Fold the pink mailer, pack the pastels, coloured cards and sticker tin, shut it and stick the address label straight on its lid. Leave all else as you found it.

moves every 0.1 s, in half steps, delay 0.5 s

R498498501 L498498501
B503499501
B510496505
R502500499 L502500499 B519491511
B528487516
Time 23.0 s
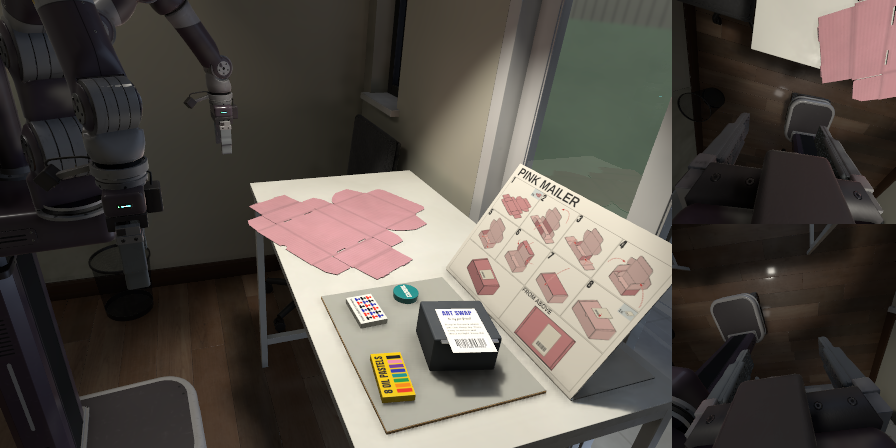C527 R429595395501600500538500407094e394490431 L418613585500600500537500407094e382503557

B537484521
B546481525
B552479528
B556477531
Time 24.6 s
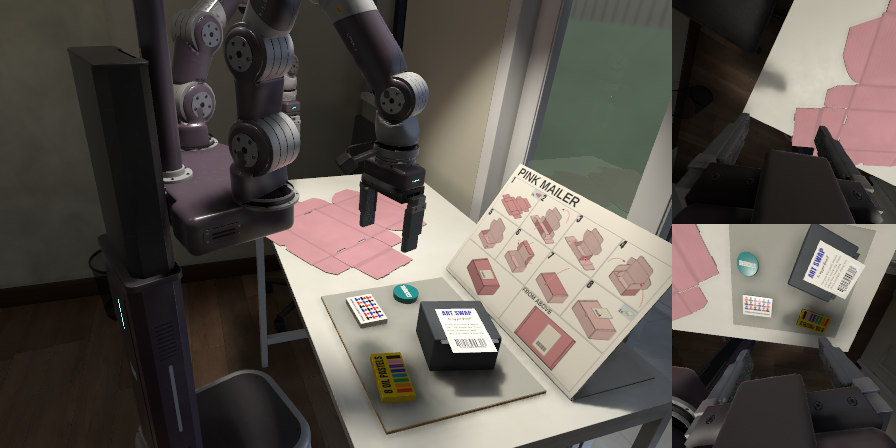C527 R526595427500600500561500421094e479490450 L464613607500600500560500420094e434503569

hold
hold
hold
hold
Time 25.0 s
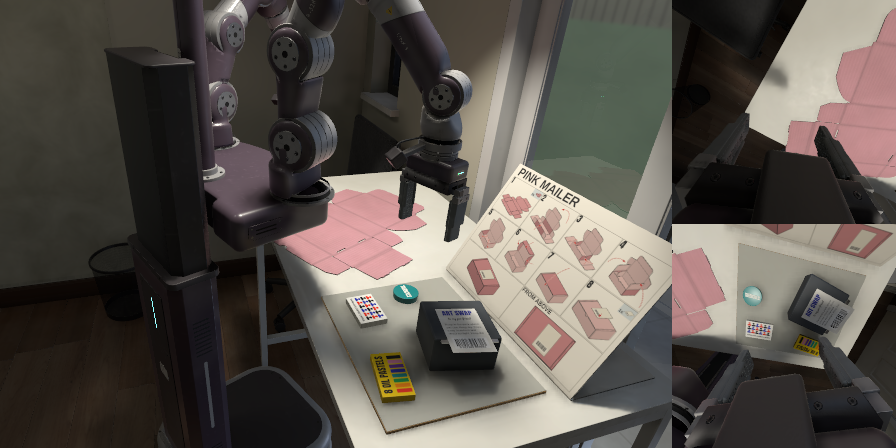C527 R542595435500600500565500424094e496490457 L471613612500600500564500423094e445503573

hold
hold
hold
R500516530500500500491 L500510489500500500491
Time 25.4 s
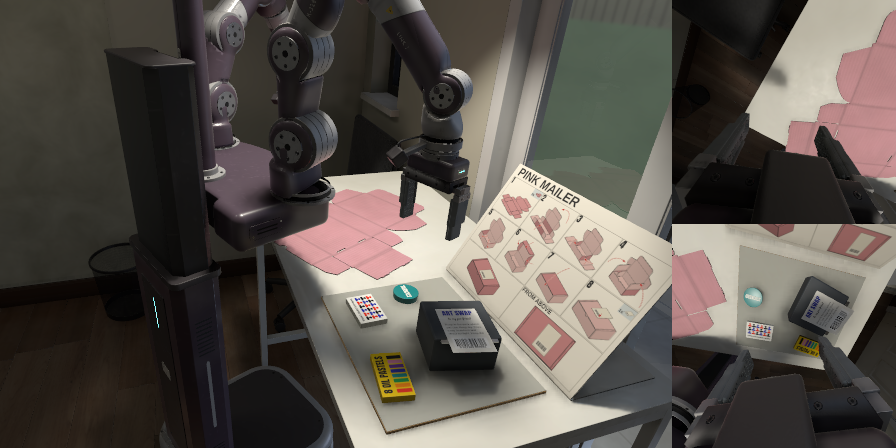C527 R542595435501600500565500424094e497490458 L471613612500600500564500423094e446503574

R504534566500498500477 L504524479500498500477
R506546591 L507534471
R507552602502498499486 L509538466500498500486
R507558608502496499500 L508540464500496500500
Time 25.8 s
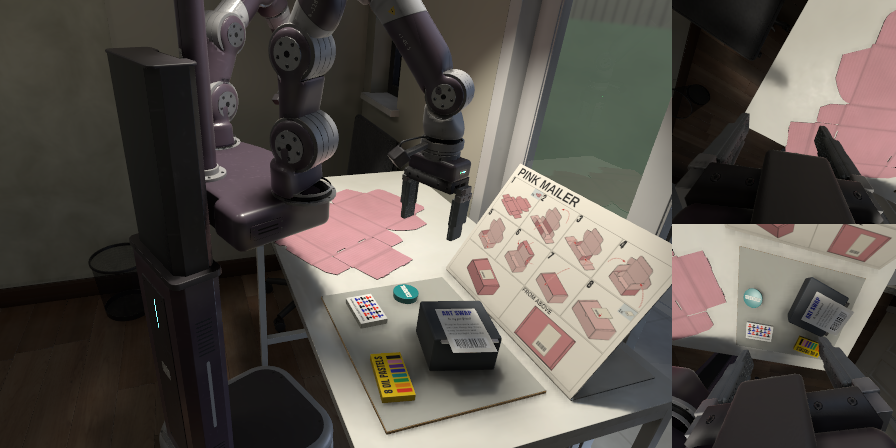C527 R542595435500600500565500424094e498490458 L471613612500600500564500423094e446503574

R507558608502496499486 L507540465499496498486
R505556609 L507540466
R504556611504498498486 L509540466500498500487
R506556611 L508540464500496500500
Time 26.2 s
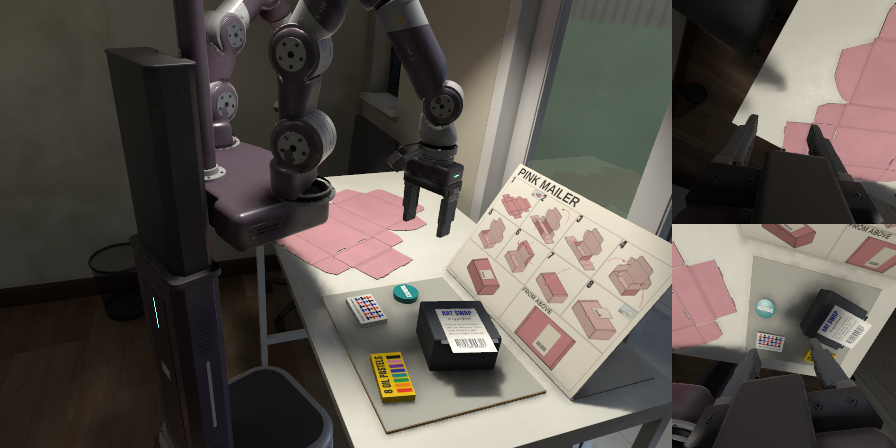C527 R544603450500600500566500425058e501491460 L472619607500600500565500424058e448505574

R505556609504496498487 L507540465499496498487
R505556609 L505542467
R505556607504498498491 L505544472502498499492
R504562605 L505546476
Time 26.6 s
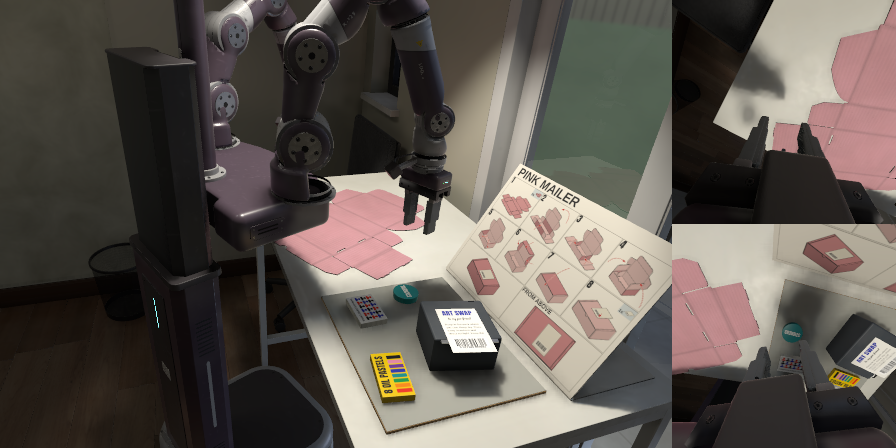C527 R545615473500600499567499426030e512496468 L474628600500600500567500426031e453509575

R505570598504498500495 L502548480499498498492
R504580575 L503546486
R500584550 L502542488500498500500
R498558527 L501528491
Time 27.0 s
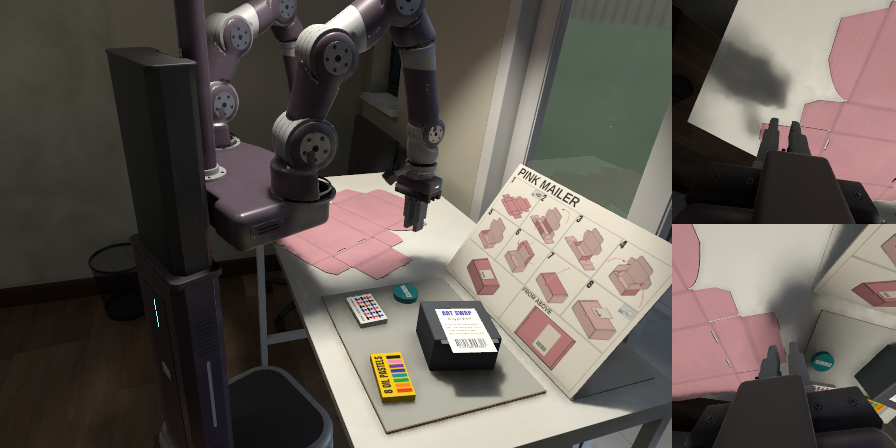C527 R547628497500600499569499428004e523505483 L476637593500600500569500427008e458514576

R497526508 L501514493
R496508500 L500506496
R497506499 L499506498
R498508501 L498508501
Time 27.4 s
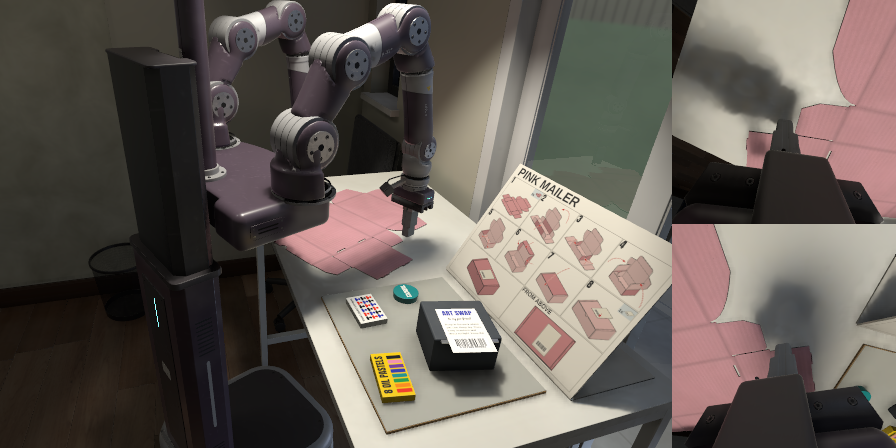C527 R548644515500600499570500428000e530519500 L477648589500600500570500428000e464522578

R500508500 L498508501
R500506500 L499506498
R499506498 L499504498
R497506499 L499506498
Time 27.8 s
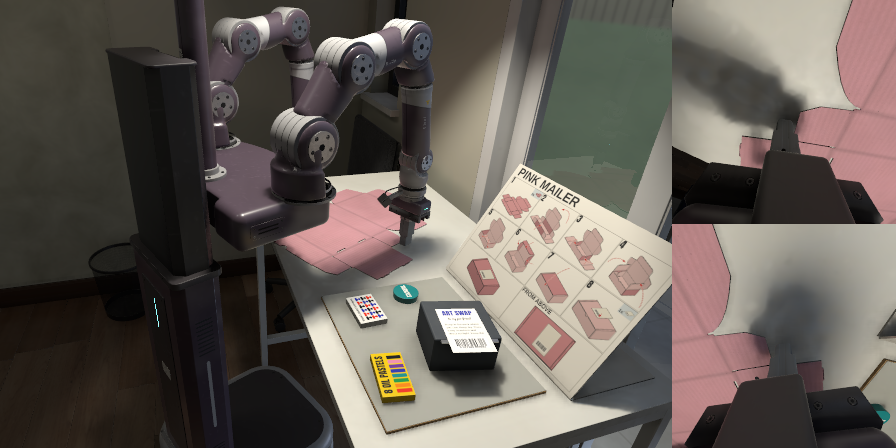C527 R548650517500600500570500428000e533526504 L477652588500600500570500429000e467526579

R499504498 L499508498
hold
hold
hold
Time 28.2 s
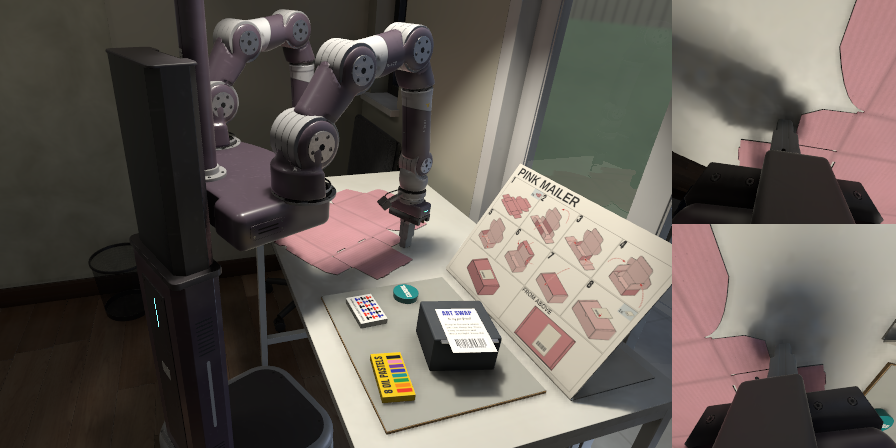C527 R548652517500600500570500428000e534528505 L477653588500600500570500429000e467528579

hold
hold
R497498499
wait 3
R500500500
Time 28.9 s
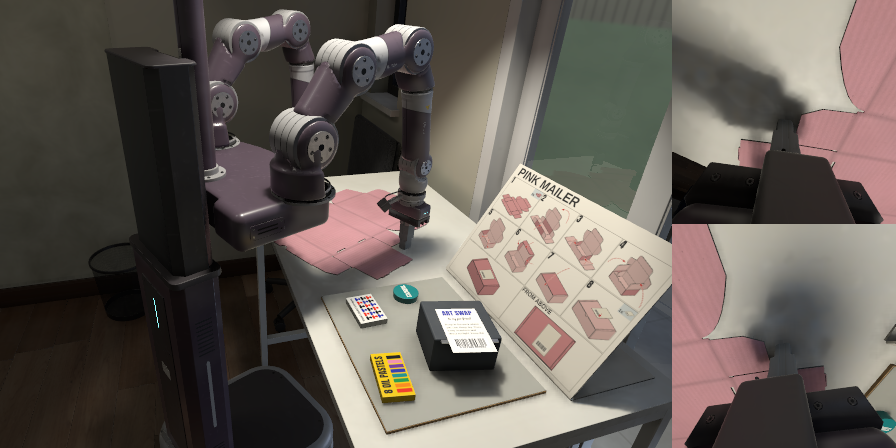C527 R548653517500600500570500428000e534529505 L477653588500600500570500429000e467528579

R500502500
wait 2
R494500501 L498504501
R492498501 L499500503500502500500
R491498504 L501500502
R492498506 L502500499
R493498503 L503500497
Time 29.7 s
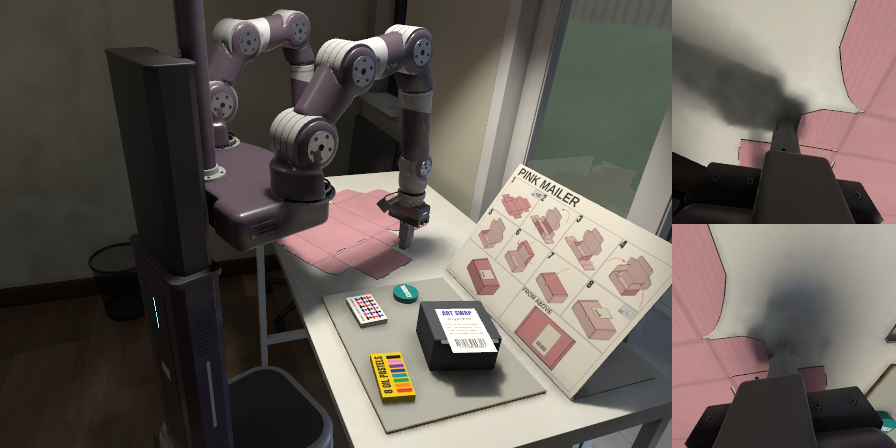C527 R548653517500600500570500428000e534529505 L477653588500600500570500429000e467528579

R496498502 L504500494
R496498502 L506500493
R495500504 L506500493
R493500505 L505500491
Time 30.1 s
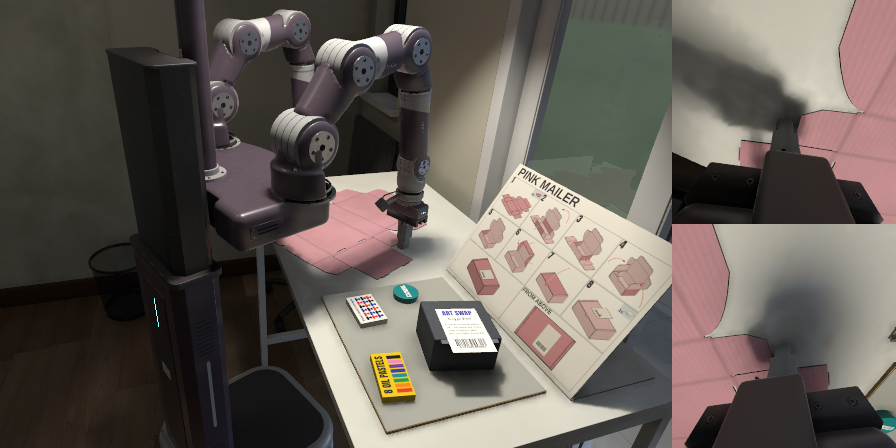C527 R547653518500600500570500428000e534529506 L477653588500600500570500428000e467528579

R493498505 L505500491
R496494502 L502496495
R497490499 L501492497
R496484502 L500484496
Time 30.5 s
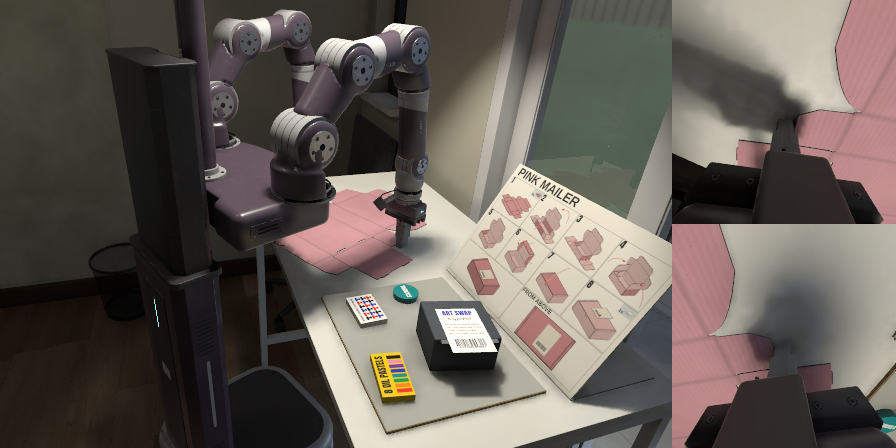C527 R546653519500600500570500428000e533528506 L478653588500600500570500428000e468528579

R496478502 L500478496
R493472503 L504472494
R490468507 L507466491
R487464510500500500500 L510464487
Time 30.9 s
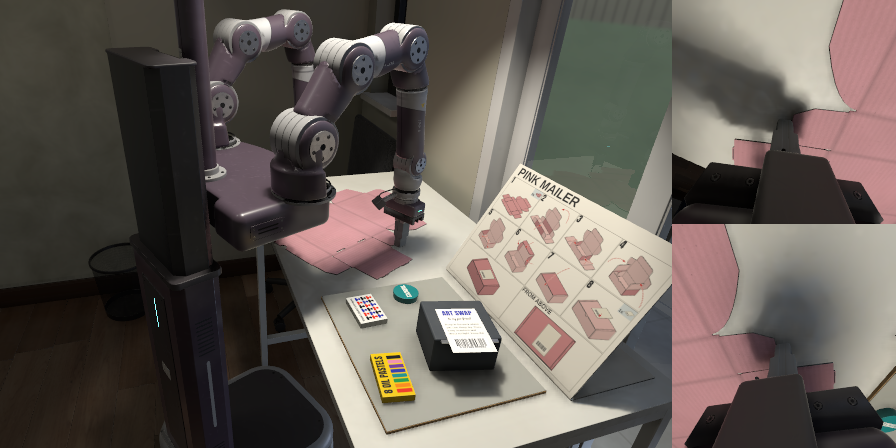C527 R545653520500600500570500428000e532528507 L479653587500600500570500428000e468527578

R484464513 L513464484
R481466517 L518466481
R482472519 L521472478
R488484512 L524480475497500499500
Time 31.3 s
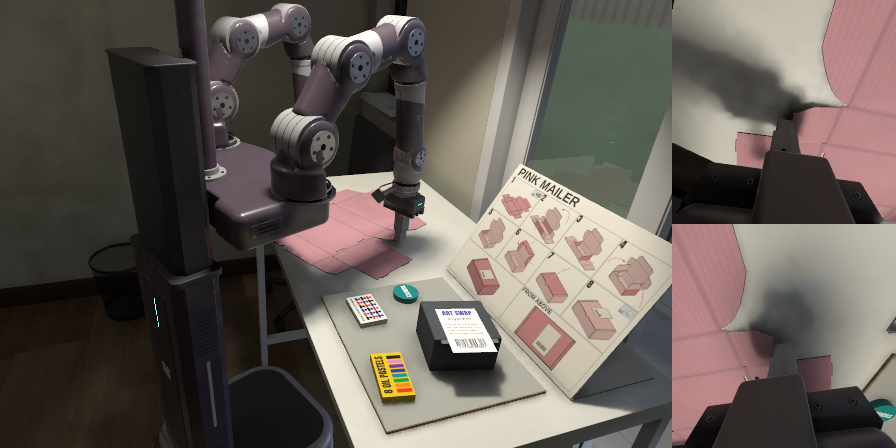C527 R544648520500600500570500428000e530524506 L480648586500600500570500428000e467524576

L529486470497500497500
L534496463495500493500
L540508457492500491500
L544516455488500488500
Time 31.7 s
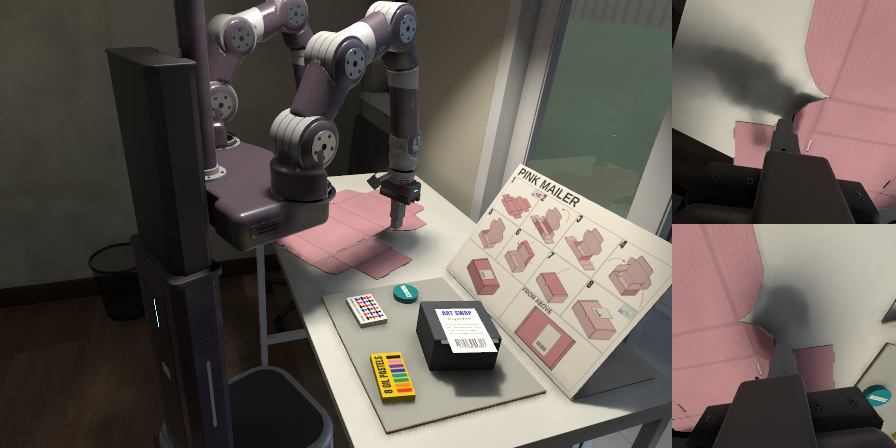C527 R541640523501600500570500428000e525518506 L483640583500600501570501428000e466517571

L542520456487500486500
L538528457486500487500
R496498500 L534536462486500487500
R486494513501500502500 L525544472491500489500
